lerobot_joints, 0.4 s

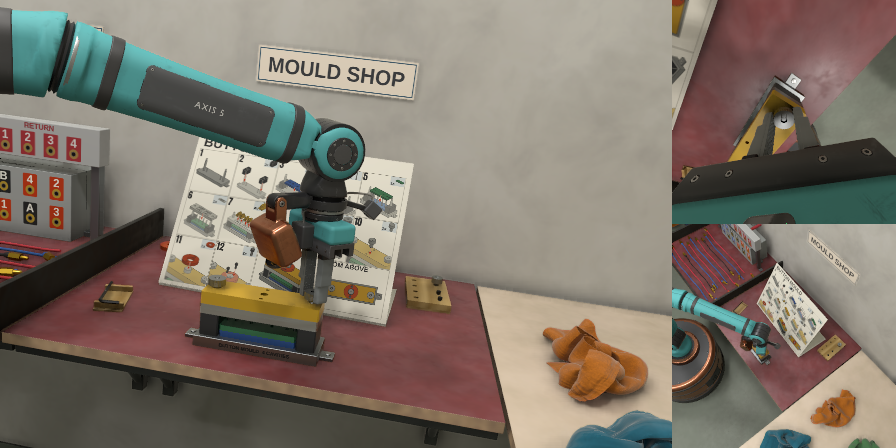R joints 37 7 97 0 76 167, 595 -400 108, 0 0 -100, -40 -92 0, 26. Base. Camera -195 -816 444, 87 43 -24, 47 -88 11
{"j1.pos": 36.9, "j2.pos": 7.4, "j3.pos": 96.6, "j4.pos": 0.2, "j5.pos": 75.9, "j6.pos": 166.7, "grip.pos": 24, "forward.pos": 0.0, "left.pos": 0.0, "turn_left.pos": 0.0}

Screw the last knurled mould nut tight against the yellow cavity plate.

{"j1.pos": 36.9, "j2.pos": 7.5, "j3.pos": 96.6, "j4.pos": 0.2, "j5.pos": 75.9, "j6.pos": 167.1, "grip.pos": 38, "forward.pos": 0.0, "left.pos": 0.0, "turn_left.pos": 0.0}
